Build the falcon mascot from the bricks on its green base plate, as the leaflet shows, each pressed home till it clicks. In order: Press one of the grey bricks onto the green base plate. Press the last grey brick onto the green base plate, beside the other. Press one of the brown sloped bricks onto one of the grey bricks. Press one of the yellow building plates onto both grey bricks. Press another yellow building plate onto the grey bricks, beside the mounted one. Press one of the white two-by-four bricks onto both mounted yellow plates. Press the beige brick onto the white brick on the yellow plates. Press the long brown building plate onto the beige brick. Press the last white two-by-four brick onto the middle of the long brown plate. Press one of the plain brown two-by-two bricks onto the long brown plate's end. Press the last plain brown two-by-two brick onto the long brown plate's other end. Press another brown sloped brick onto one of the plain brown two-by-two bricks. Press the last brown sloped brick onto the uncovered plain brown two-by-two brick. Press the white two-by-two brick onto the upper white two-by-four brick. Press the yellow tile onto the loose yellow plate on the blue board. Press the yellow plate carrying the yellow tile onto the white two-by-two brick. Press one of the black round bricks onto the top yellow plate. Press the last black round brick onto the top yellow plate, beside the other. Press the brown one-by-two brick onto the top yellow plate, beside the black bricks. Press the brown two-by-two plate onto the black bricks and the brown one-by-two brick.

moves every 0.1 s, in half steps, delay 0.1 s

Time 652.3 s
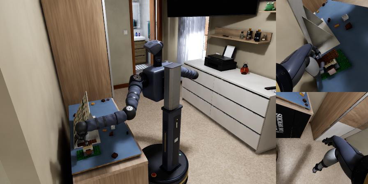C523 R544682755500600500405500532096t515488623i521606624m504606625r487607622l472604602e638659723 L407700512500600500538500407008t517469607i518438608m506455563r490457555l478458551e481651524

Li501507496
L500502500
L499506498
L499508498
L498508499
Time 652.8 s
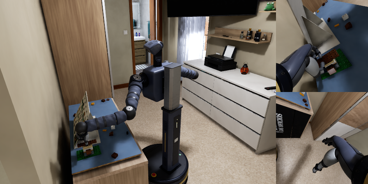C523 R544682755500600500405500532096t515488623i521606624m504606625r487607622l472604602e638659723 L407701512500600500538500407008t517469607i518438608m506455563r490457555l478458551e481651524

L500506500
L500506500
L500510500
L500518500t501492496i501508496
L500530500t501491496
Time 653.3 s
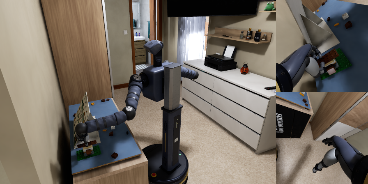C523 R544682755500600500405500532096t515488623i521606624m504606625r487607622l472604602e638659723 L406702512500600500538500407008t517469607i518438608m506455563r490457555l478458551e480652525

L500540500t502490496i502510496
L499542502t502489496i502511496
L500542500t502487496i502513496
R495498496 L500536500t502486495i502514495
L500524500
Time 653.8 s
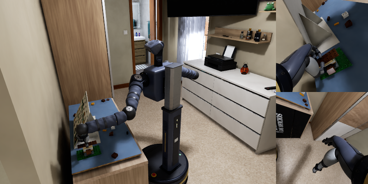C523 R545683755499600500405499531096t515488623i521606624m504606625r487607622l472604602e638659723 L406704512499600500538500407008t517470605i518438606m506455563r490457555l478458551e479653525

L500514500
L500506500
L500502500
R496498499
L501504498
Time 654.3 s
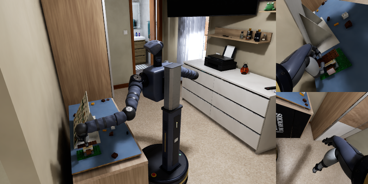C523 R544682755500600500405500532096t515488623i521606624m504606625r487607622l472604602e638660722 L406703512500600500538500407008t517470607i518439608m506455563r490457555l478458551e480653525

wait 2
L501502498t501492497i501507497
L501500498t500501500i500501500
L500496500t500502500i500499500
L500490500t500503501i500497500
L500478500t500503500i500496500
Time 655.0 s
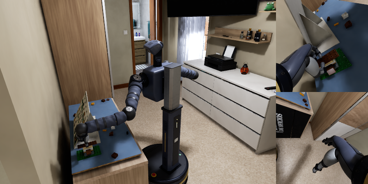C523 R544682755500600500405500532096t515488623i521606624m504606625r487607622l472604602e638659723 L407703512500600500538500407009t517471607i518439608m506455563r490457555l478458551e481652525

L499466502t500501500i499496500m500501504r500502504l500501503
L499454502t500500499m500501506r500501503
L500450500t501499499i500499500m500500506r500502506l501502506
L500466500m500500506l501501503
L500488500m500500505
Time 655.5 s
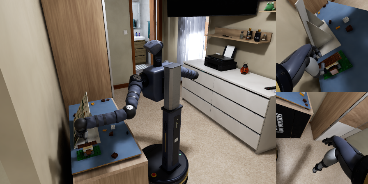C523 R544682755500600500405500532096t515488623i521606624m504606625r487607622l472604602e638659723 L407693512500600500538500407013t517473607i517434608m506456568r490458559l478460554e481648523

Lm500501504r500500502l500500502
Lr500500502
L500500500
Lm500500501r500500502l500500502
Lt500501501i500499502
Lt500507509i499491511m499499512
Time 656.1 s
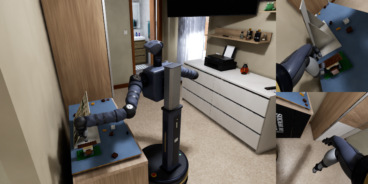C523 R544682755500600500405500532096t515488623i521606624m504606625r487607622l472604602e638659723 L407692512500600500538500407012t518472606i518434608m506457574r490459564l478461558e481648523

Lt500519517i501476517m498486535
Lt499531515i504469513m499463546
Lt499530507i505475504m501443536r500501501
Lt499520501i505488500m502452515
Lt498509499i503494499m501472502
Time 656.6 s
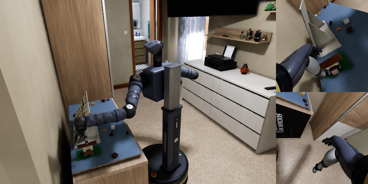C523 R544682755500600500405500532096t515488623i521606624m504606625r487607622l472604602e638659723 L406692512500600500538500407076t517502624i520400626m505422623r490459565l478461559e481648523

Lt498504499
hold
L500480500500498500500t500491501i500510501m500509500
L500446500500492500500t500488501i500512501m500512500
L498410501500484500500t500488501i500512500m500511500
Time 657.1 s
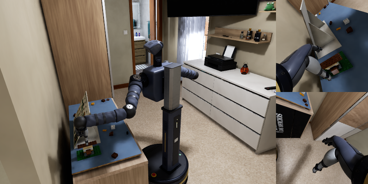C523 R544682755500600500405500532096t515488623i521606624m504606625r487607622l472604602e638659723 L406690512500600500538500408096t515510624i523398625m506396626r490460566l478461559e481647523

L493382502500472500500t500488500i501510500m500512500
L488368505500462500500t500488500i500510500m500512500
L483366508500456500500t500497500i500501500m500501500
L473370513500452500500t500490500i500505500m500504500r500499498l501500499e502438494
Re500498500 L462372522500450500500t500499500i500500499m500501500r499500500l501500500e496430499
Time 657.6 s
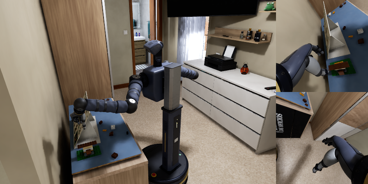C523 R544682755500600500405500532096t515488623i521606624m504606625r487607622l472604602e638659723 L404659513500600500562500422062t515491625i523415626m506414626r490460566l478461559e484635521

L455378533500452500500t500491499i500505499m500507499r500500499l500500499e483428501
L445384544500454500500t500501500i500501500m500503500r500500501l500500501e475428507
L436396560500460500500
L429412579500470500500
L424432596499480502500
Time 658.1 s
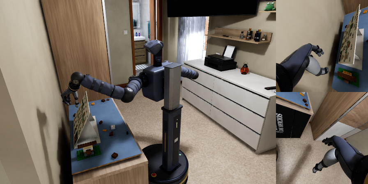C523 R544682755500600500405500532096t515488623i521606624m504606625r487607622l472604602e638659722 L391627523501600500589499455054t515487625i524418625m506418625r490460566l479461560e479616522

L424452609
L430478619502498501500
L440504626
L454530622e459494519
L469556612
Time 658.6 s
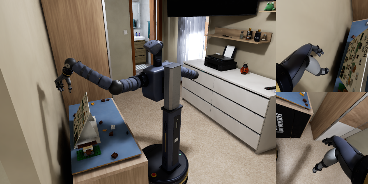C523 R544682755500600500405500532096t515488623i521606624m504606625r487607622l472604602e638659722 L372617553501600500593499463055t515488625i524418625m506418626r490460566l479461560e462607529

L485574587
L498582556
L502576528
L503560511
L503538505
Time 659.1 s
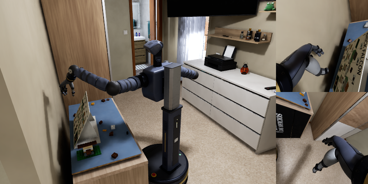C523 R544682755500600500405500532096t515488623i521606624m504606625r487607622l472604602e638659723 L368636573500600500593500463055t515488625i524418625m506418626r490460566l479461560e459609529

L501518502
L500504500
hold
hold
B499500495
